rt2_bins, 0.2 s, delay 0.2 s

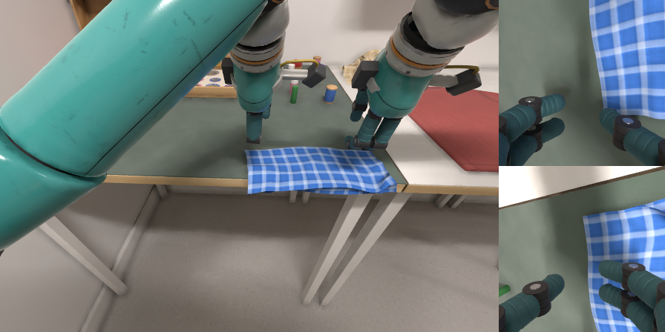R 530 -109 71, 48 1 -88, -88 -3 -48, 29, tips 0 -24 145, 12 22 147, -12 22 147. L 521 58 67, 47 3 -88, -88 -3 -47, 29, tips 0 23 145, 12 -22 147, -12 -22 147. Base. Head 10 42. Camera 190 15 265, 73 13 -67, 18 -98 0

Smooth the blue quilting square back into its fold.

0 125 122 128 128 126 134 195 128 128 128 128 128 128 128 128 128 120 123 127 128 126 133 197 128 128 128 128 128 128 128 128 128 128 128 128 128 128
